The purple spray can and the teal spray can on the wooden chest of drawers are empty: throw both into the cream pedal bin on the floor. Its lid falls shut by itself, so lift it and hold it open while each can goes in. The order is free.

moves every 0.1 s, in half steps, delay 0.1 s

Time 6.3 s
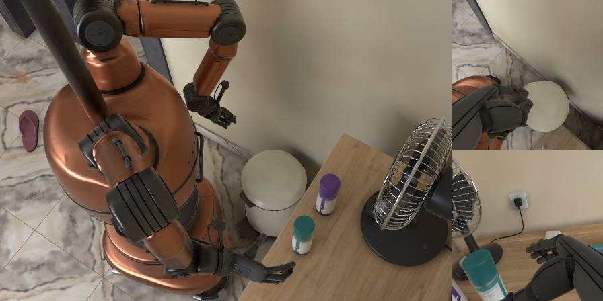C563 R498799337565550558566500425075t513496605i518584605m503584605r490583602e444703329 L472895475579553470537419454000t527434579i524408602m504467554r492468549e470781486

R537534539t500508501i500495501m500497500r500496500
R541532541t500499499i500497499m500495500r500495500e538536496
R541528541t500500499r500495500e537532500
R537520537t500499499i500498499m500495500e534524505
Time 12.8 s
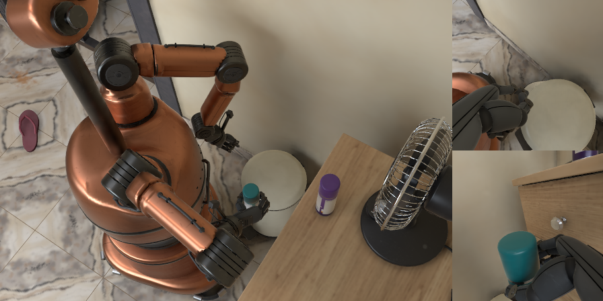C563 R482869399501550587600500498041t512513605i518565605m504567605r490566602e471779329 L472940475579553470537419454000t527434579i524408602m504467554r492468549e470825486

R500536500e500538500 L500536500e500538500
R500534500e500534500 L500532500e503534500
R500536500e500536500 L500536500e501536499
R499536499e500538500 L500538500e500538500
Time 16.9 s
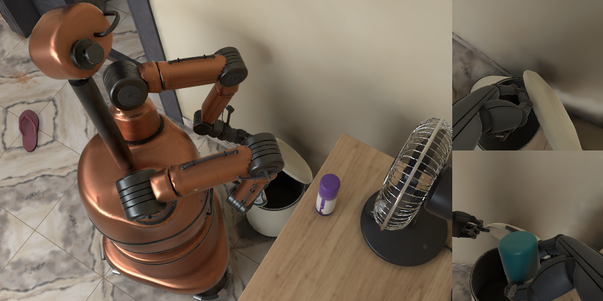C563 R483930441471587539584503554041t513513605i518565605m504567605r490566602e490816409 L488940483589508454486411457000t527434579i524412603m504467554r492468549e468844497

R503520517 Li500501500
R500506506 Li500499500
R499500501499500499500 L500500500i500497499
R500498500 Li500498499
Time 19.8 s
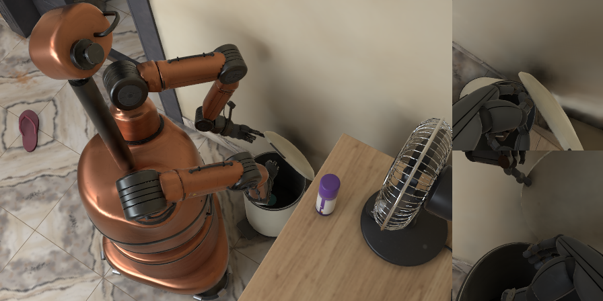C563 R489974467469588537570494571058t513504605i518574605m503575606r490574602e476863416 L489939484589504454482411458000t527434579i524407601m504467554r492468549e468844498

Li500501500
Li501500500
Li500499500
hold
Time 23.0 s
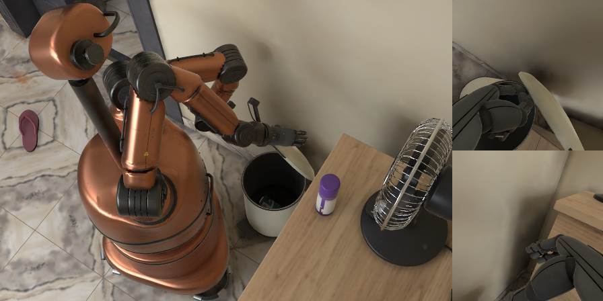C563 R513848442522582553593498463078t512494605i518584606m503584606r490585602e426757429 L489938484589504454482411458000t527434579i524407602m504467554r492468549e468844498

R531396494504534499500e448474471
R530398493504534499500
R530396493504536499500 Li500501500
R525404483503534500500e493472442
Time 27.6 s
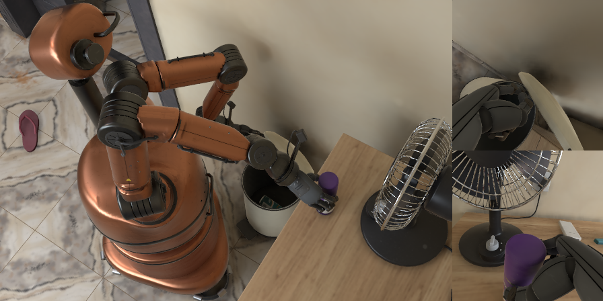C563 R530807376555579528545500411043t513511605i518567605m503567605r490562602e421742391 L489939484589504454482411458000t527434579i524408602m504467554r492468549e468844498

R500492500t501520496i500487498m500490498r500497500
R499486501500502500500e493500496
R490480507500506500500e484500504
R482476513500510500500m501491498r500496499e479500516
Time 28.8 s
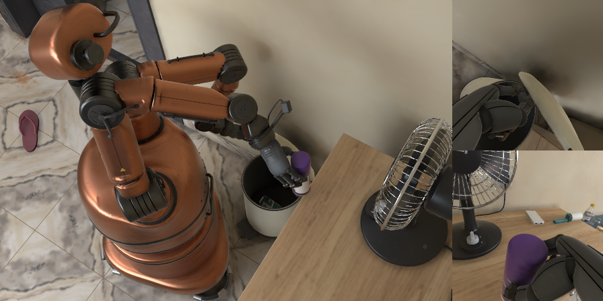C563 R511801390562579503505500400042t513511605i518566605m503566605r489560602e407746407 L489938484589504454482411458000t527434579i524408603m504467554r492468549e468844498

R455500534500530500500e496502504 Li500499499
R461498531501526501500e500502503 Li500501500
R472498523500518503500e504500501 Li500500499
R485498513499510501500t499521496e504498499 Li500499499
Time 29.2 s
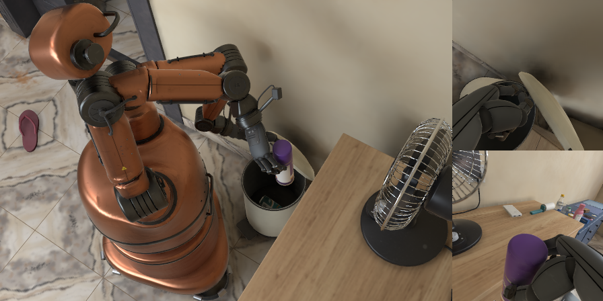C563 R502801397561579490484500401042t513511605i518565605m503566605r489560602e406746408 L489939484589504454482411458000t527434579i524409603m504467554r492468549e468844498

R493500504500506500500 Li501498499
Li501497499
Li501497499
R500498500
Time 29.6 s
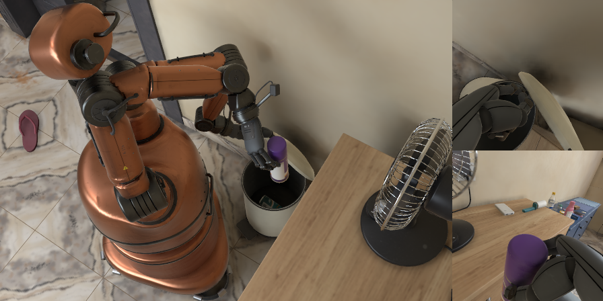C563 R501801398560579488480500402042t512511605i518565605m503566605r489560602e406746408 L489939484589504454482411458000t527434579i524407602m504467554r492468549e468844498

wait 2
R500512503
R503528508503500500500e516498496 Li500501500
R506552514507502501500e528498497
R509572517510502501500e533504518
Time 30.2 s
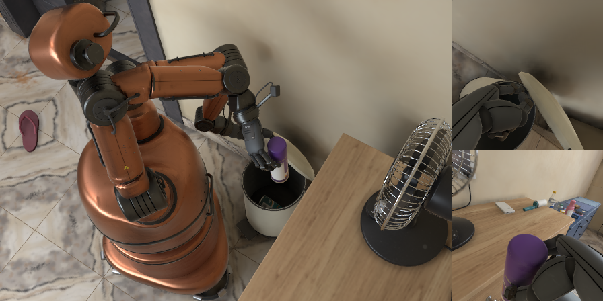C563 R501805399560579489480501402042t512511605i518565605m503566605r489560602e410746408 L489939484589504454482411458000t527434579i524407601m504467554r492468549e468844498

R510586524510502501500e540508528
R510596527513502501500e550510527 Li500501500
R510600527513504501500e558514524
R510598527513504501500e562516525 Li500501501
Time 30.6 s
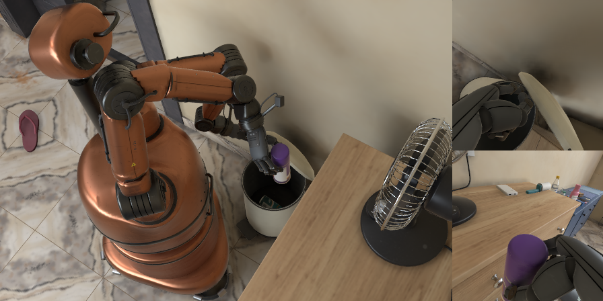C563 R503823404559580493478508403042t512511605i518565605m503566605r489560602e417747413 L489939484589504454482411458000t527434579i524407601m504467554r492468549e468844498

R511598528514502503500e562522528 Li500502501
R511600528514502503500e565528528
R511600525511502503500e568532528 Li501501500
R511598525511502503500e564538532
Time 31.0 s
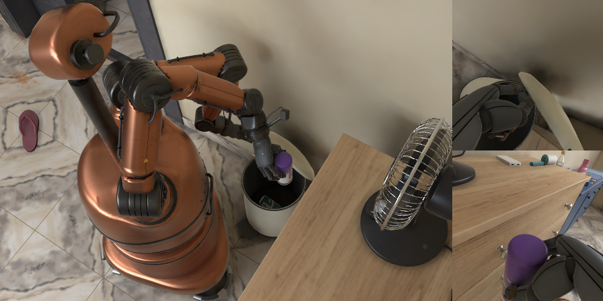C563 R506845410558581499475517405042t512511605i518565605m503566605r489560602e431752420 L489939484589505454482411458000t527434579i524409602m504467554r492468549e468844498

R511600528513502501500e562544534
R511600528513502501500e561550532
R511598525514502503500
R511598525514504503500e557558531 Li500500501
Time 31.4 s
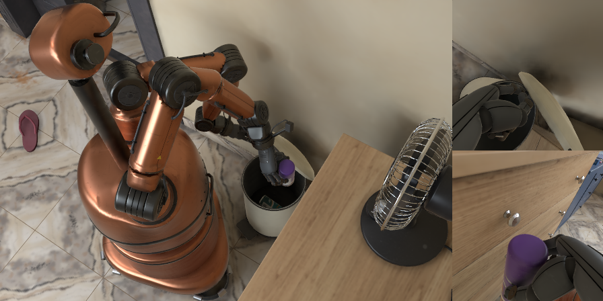C563 R509867416557582505473524407042t512511605i518565605m503566605r489560602e445762427 L489939484589505454482411458000t527434579i524408602m504467554r492468549e468844498

R511600528513504501500e554566531
R511600528513502501500e545570534
R509598528513502501500 Li501499500
R504598530514504503500e543572520
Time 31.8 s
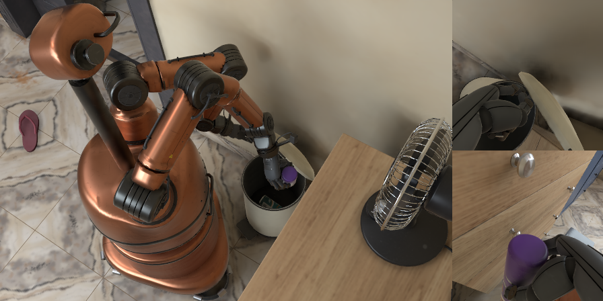C563 R511890422556582512470533410042t512511605i518565605m503566605r489560602e456777435 L489939484589505454482411458000t527434579i524408603m504467554r492468549e468844498

R497598531516504504500t501521496e540572514
R495598534516504504500
R492596537517504503500
R489596537517506503500 Li500500499
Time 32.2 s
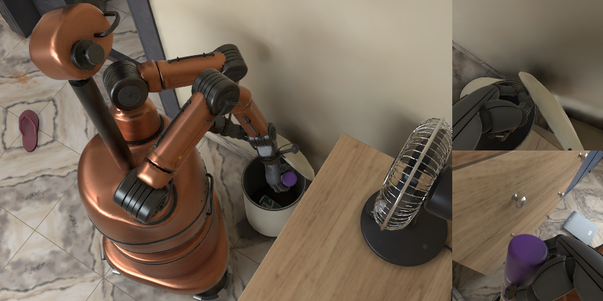C563 R511914431554582520466543416042t512511605i518565605m503566605r489560602e465798440 L489938484589505454482411458000t527434579i525407602m504467554r492468549e468844498

R487596535518506504500
R487594535518506504500 Li500499499
R485592533516506504500 Li500500499
R482586533513504504500
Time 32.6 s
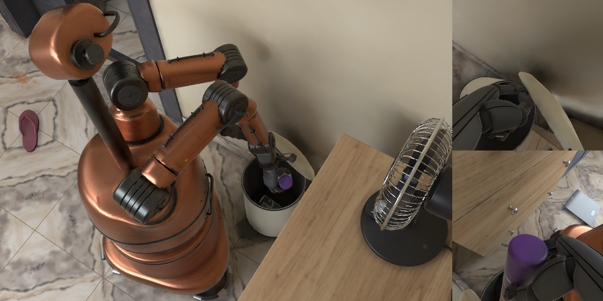C563 R509933438553580527462551423042t513511605i518565605m503566605r489560602e469811442 L489939484589504454482411458000t527434579i524407602m504467554r492468549e468844498

R478576528509502506500
R475570523506502506500
R472566523506502506500
R470564521504502507500 Li500499500
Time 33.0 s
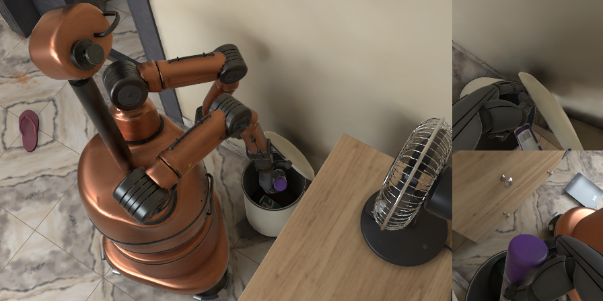C563 R504951444551580531458555428042t513511605i518565605m503566605r489560602e470827441 L489939484589504454482411458000t527434579i524407601m504467554r492468549e468844498

R470564521504502507500e506564483
R473562521503500506500
R475560520503500506500 Li500502501
R475552517503500506500
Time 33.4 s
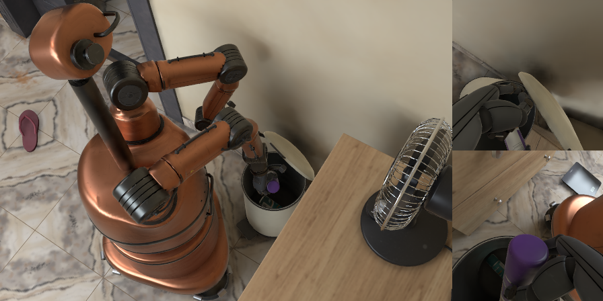C563 R497967450547582532454554430042t513511605i518565605m503566605r489560602e470844438 L489939484589504454482411458000t527434579i524407601m504467554r492468549e468844498

R482538513
R489522509501500501500t501516498i499491499m500493499r501498500
R494510503t500505500i500497500m500498500r500499500 Li501501501
Rt500499500i500501500m500501500r500501500
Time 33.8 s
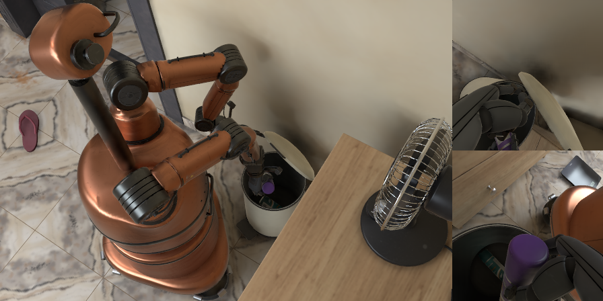C563 R493974453545583533452554431042t513511605i518566605m503566606r490560602e468851436 L489939484589504454482411458000t527434579i524408602m504467554r492468549e468844498

Rt500497500i500503500m500503500r500503500
R500498500t500495500i500505500m500505500r500505500
Rt500492500i500509500m500509500r500512500 Li501500500
Rt500494500m500506500r500512500
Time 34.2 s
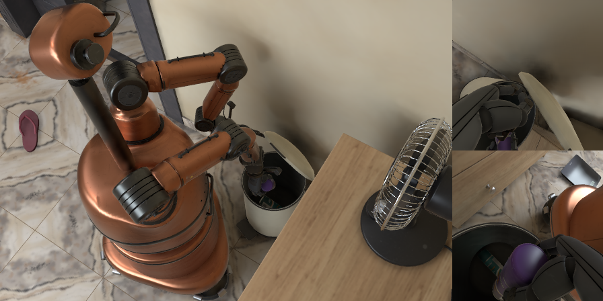C563 R493974452545583533452554431050t513507605i518570606m503570606r489563602e468851436 L489939484589505454482411458000t527434579i524408603m504467554r492468549e468844498

Rt500498500i500504500r500510500 Li501499499
hold
Li500499499
hold
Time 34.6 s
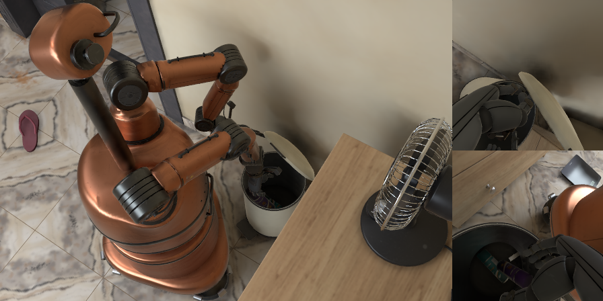C563 R493974452545583533452554431059t513503605i518575606m503575606r489575602e468851436 L489939484589504454482411458000t527434579i525408602m504467554r492468549e468844498

hold
hold
hold
Li500501500
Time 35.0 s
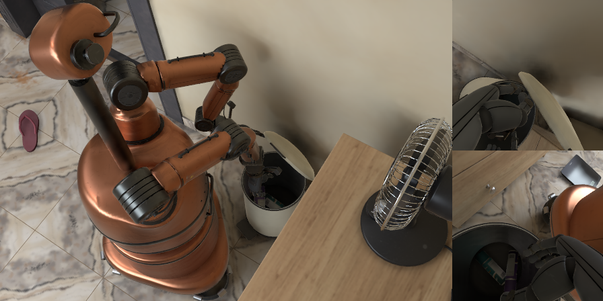C563 R493974452545583533452554431059t513504605i518575606m503575606r489575602e468851436 L489938484589504454482411458000t527434579i524408602m504467554r492468549e468844498

Li500501501
hold
hold
R503492497
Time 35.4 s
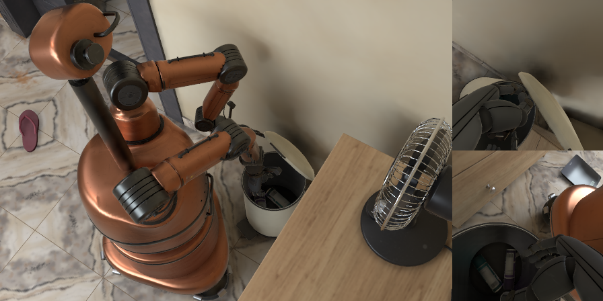C563 R493974452545583533452554431059t513504605i518575606m503575606r489575602e468851436 L489939484589504454482411458000t527434579i524408602m504467554r492468549e468844498

R508482494
R517462489499500496500 Li501500500
R524444481497500494500
R531428477496498493500 Li500499499
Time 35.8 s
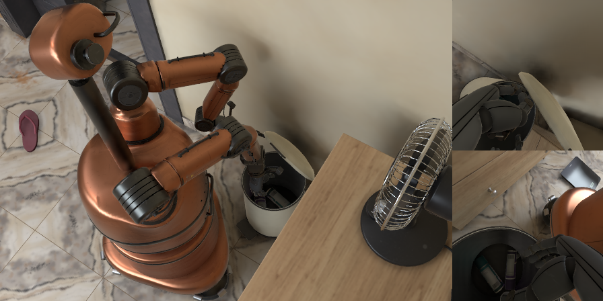C563 R495970451546582533453554431059t513504605i518575606m503575606r489575602e469846437 L489939484589504454482411458000t527434579i524408602m504467554r492468549e468844498

R535418473496498493500
R537416472494498492500 L496502496500500503500
R534414472494498492500 L491508492501498504500
R531412469493498493500 L483518483501498510500
